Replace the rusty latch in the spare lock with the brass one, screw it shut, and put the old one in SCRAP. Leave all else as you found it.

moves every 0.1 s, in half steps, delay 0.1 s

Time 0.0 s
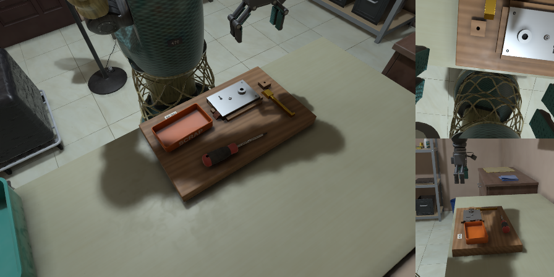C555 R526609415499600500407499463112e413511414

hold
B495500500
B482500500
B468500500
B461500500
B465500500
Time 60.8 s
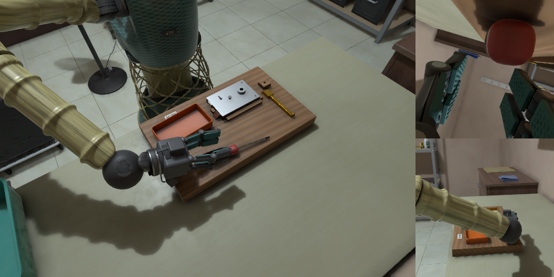C555 R497636340590524537462500592049e360567382

R512426537459480535500
R513444542454476542500
R512462540453472540500
R509476540451468539500
R511484542451464539500
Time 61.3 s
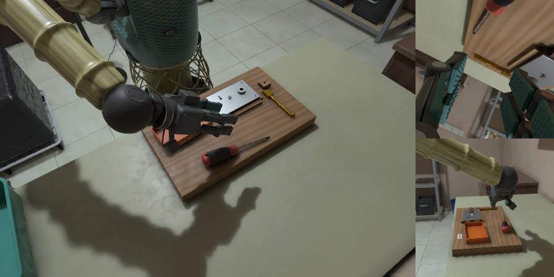C555 R499620350567565536440519578049e376536400

R513492545453462537500
R512500546453460534500
R510508544457458533500
R512512546459454532500
R513518550463450531500
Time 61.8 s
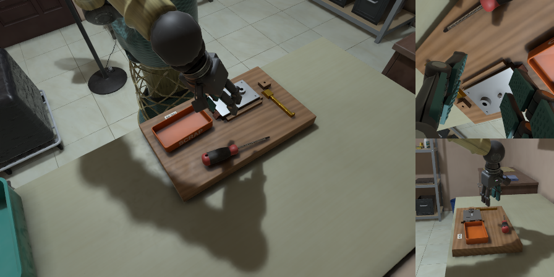C555 R501619362531593519411521540049e400517422

R514524555467444527500
R516530556475440523500e550486541
R514536557479438519500e537494526
R517538557485440513500
R516534553492444510500
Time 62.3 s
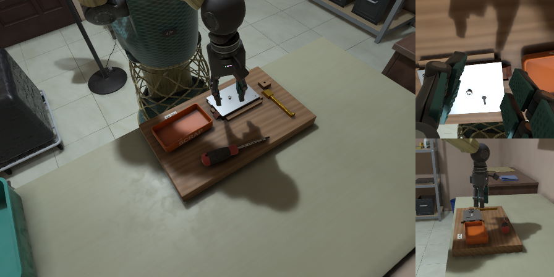C555 R505628377504600502402504482049e417511435

R512532546497452506500
R508526533499466501500
R506516522500478500500
R504508513500488500500
R503504506500494500500
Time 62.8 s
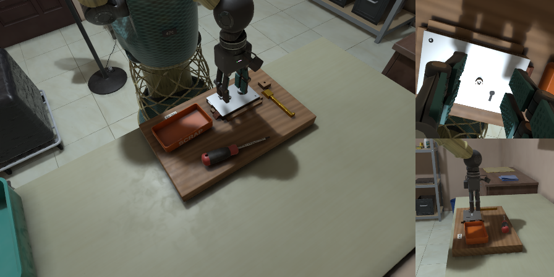C555 R508634386500600500414500449049e419512435

hold
hold
R500504500500502500474
R500510500
R503518500
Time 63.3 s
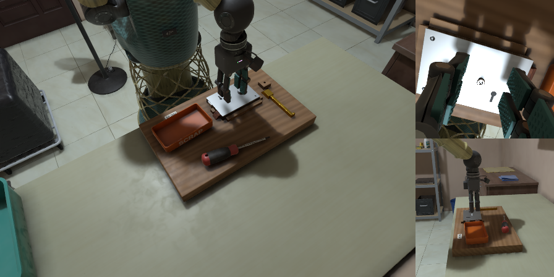C555 R508635387500600500415500448036e419512435

R503522500
R501522499
R500518500
R500516500
R500512500
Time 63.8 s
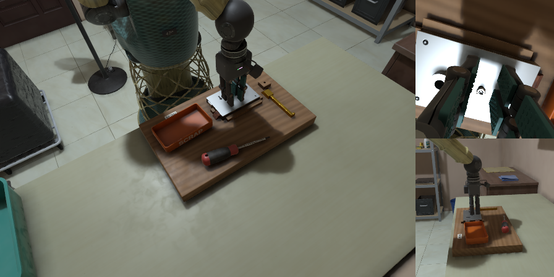C555 R509641387500600500415500448023e422514433

R500508500
R500504500
hold
hold
R499500501500500500476
hold
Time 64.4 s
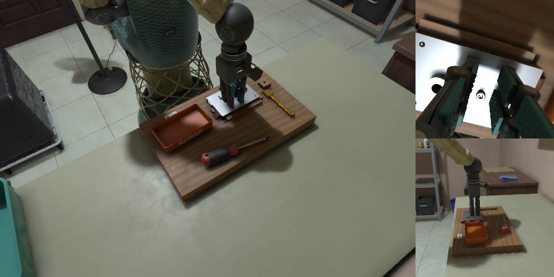C555 R509642386500600500415500448023e423514433

R501500501
hold
hold
R500494500
R500488500
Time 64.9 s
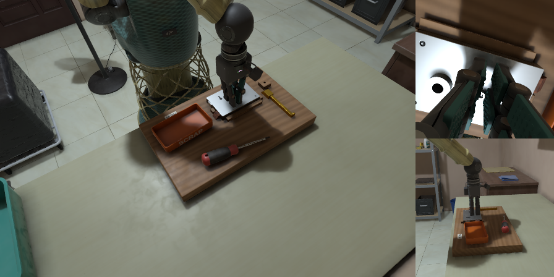C555 R509643387500600500415500448009e423514433

R500480500e487496498
R501472501
R510464505
R521464514
R541480525
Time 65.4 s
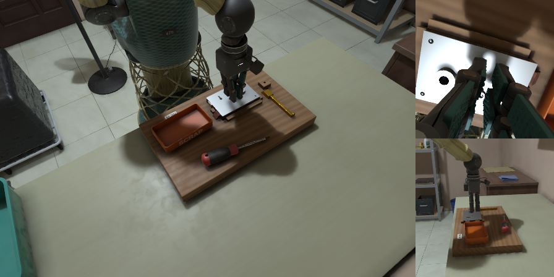C555 R509636387500600500415500448009e420513434

R559498536
R570508542
R571510546501500499500
R564508541
R556508535e539514508
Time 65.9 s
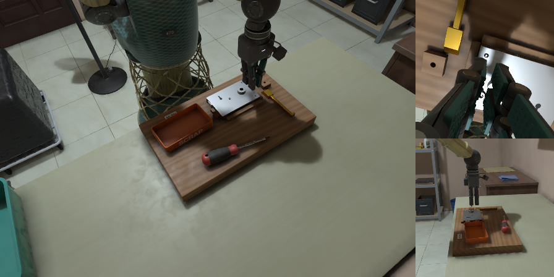C555 R525635397499600500415500448009e432514439

R547508528
R536508522
R523504514
R514502509
R507500505
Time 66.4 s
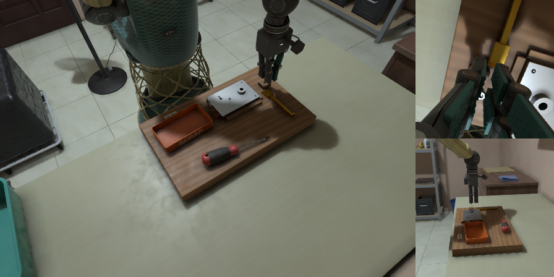C555 R537637404500600500415500448009e441517441

hold
hold
hold
R500504500
R500508500
R500516503
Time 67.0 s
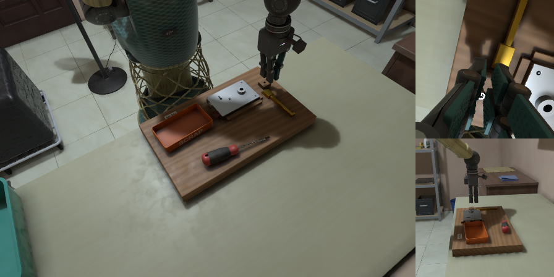C555 R538637404500600500415500448009e442517441

R500522503
R501524501
R500524500
R500522500
R500516500
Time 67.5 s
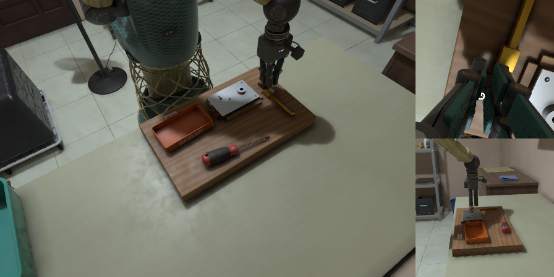C555 R538643404500600500415500448009e444519441

R500510500
R500506500
hold
hold
R500502500500500500532
hold
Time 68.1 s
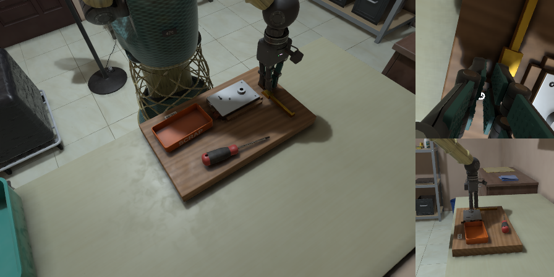C555 R538645404500600500415500448009e445520440

hold
hold
hold
hold
R500498500
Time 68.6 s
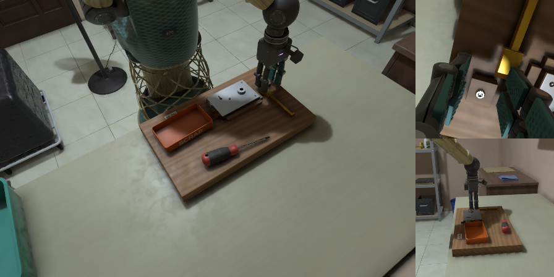C555 R538645404500600500415500448041e445520440

R500490500
R500474500
R500454500
R483448493
R451456482e446474497
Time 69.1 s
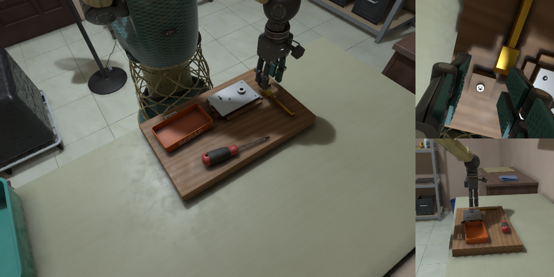C555 R538640404500600500415500448041e443518441

R432472475e437476490
R429486472e441482489
R439496477e451486490
R451500482e462490494
R463500485e475494496
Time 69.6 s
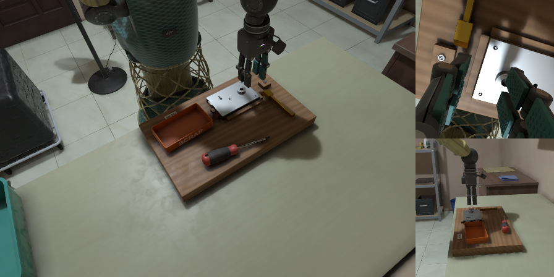C555 R522633399501600500415501448041e428512440

R475500490e485496498
R489500497e493498498
R497500500e497500500
hold
hold
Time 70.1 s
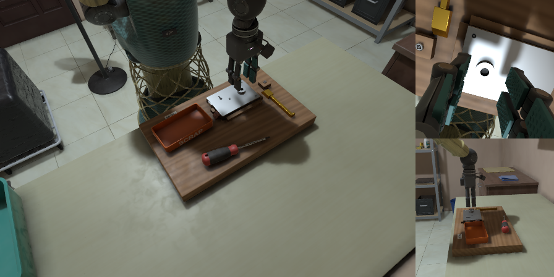C555 R516633396500600501415500448041e424511439

hold
R500510500
R500520500
R500530500
R500532500
R500530500
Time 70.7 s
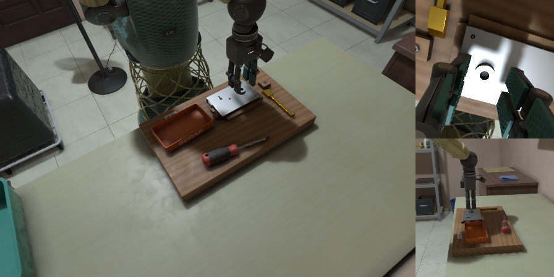C555 R516637396500600500415500448041e425512438

R500524500
R500516500
R499508501
hold
hold
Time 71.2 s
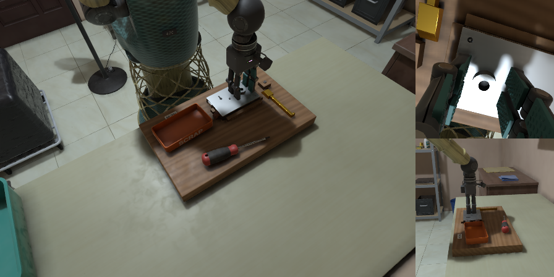C555 R516643396500600501415500448041e428514437

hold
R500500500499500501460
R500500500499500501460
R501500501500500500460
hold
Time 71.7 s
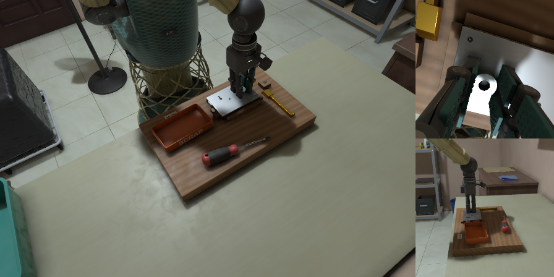C555 R516643396499600500415499448021e428514437

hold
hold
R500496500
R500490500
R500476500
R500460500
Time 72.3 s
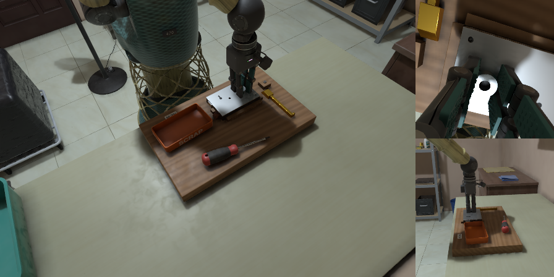C555 R516642396500600500415500448021e428514437

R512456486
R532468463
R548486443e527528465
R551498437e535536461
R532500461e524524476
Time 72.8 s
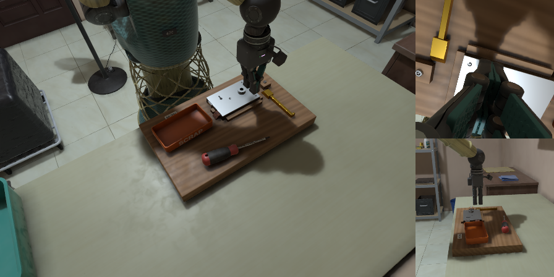C555 R523634387499600500415500448000e429515435

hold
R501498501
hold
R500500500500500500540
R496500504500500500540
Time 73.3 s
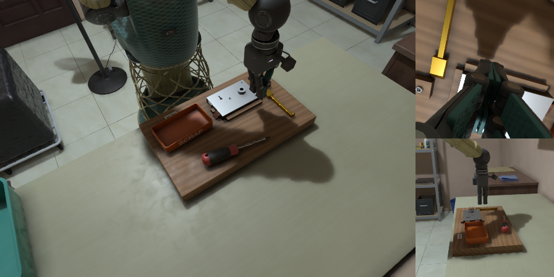C555 R526634384500600500415500448000e432518432

R489500512500500500540
R480500526500500500532
R470502538
R464504543
R464510543
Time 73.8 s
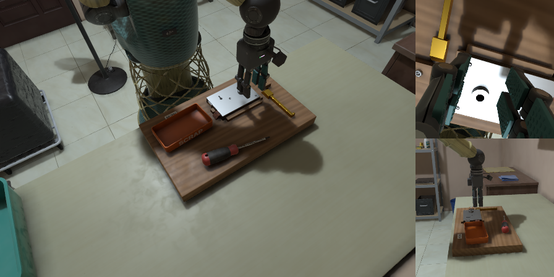C555 R521634390500600500415500448042e429515435

R474520531500500500500
R486530518
R494534505
R499530501
R500520500
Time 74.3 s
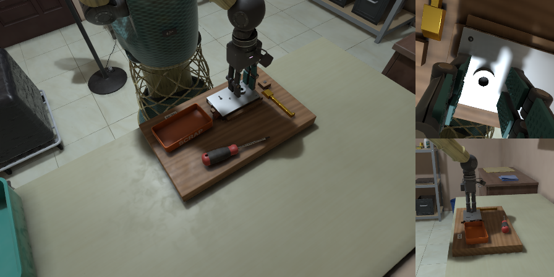C555 R516641396500600500415500448042e427513438

R500512500
R500506500
hold
hold
R501502501500500500490
R501502501500500500490
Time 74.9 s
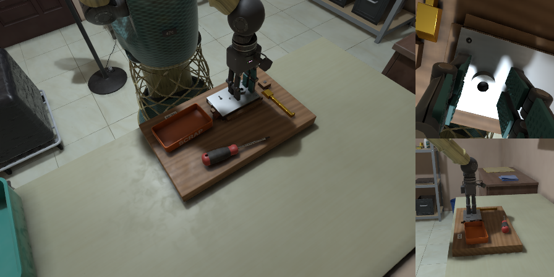C555 R516643396500600500415500448042e429514437

R501502501500500500490
R500502500499500499468
hold
hold
R500502500
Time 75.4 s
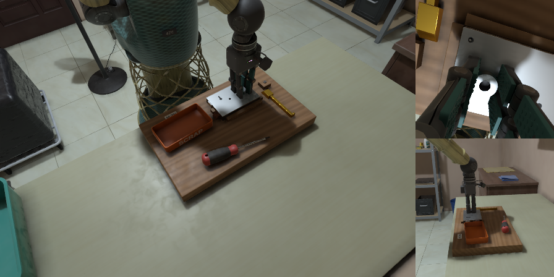C555 R516643396500600499415500448021e429514438

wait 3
R500500500
R500496500
R500492500
R500488500
R500486500e490498495
R500486500e490500495
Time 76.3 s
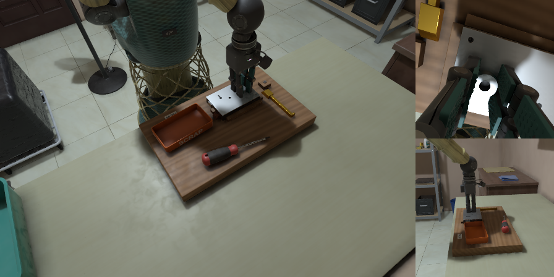C555 R516642396500600499415500448021e428513438

R500488500e497498500
Re500498503
hold
hold
hold
R501494499
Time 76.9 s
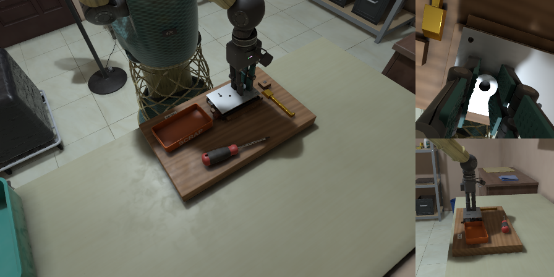C555 R516640396500600500415500448021e427513437

R504488496
R512486486
R523486474
R533488462
R542492454
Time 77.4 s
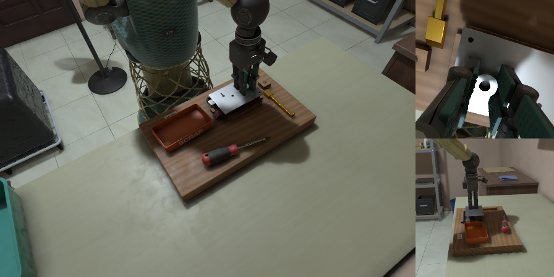C555 R519637393500600500415500448021e428514436

R545498448
R547500447500500500500
R541504452
R536510459
R526522472
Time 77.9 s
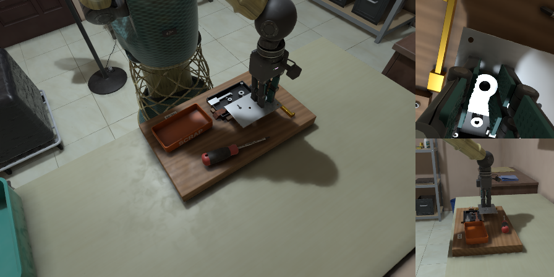C555 R530637379500600501415500448021e437522429

R513532485
R504534496
R500530500
R499526501e503510489
R500520500
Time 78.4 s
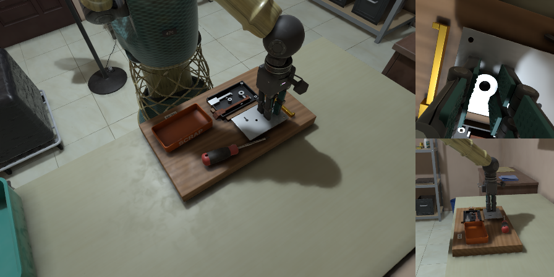C555 R534645375500600500415500448021e442528425

R500512500
R500504500
R499504501
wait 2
R500506500500500500517
hold
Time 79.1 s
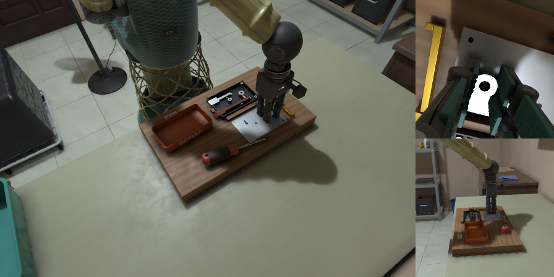C555 R534648375500600500415500448021e442529423

hold
R499506501
R499500501
R499492501
R497474500
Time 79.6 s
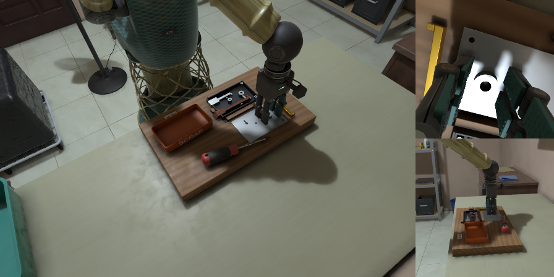C555 R534648375500600500415500448038e442529423

R496452498
R475450496
R437466487500498500500
R410480478
R398490476500498500500e421474490
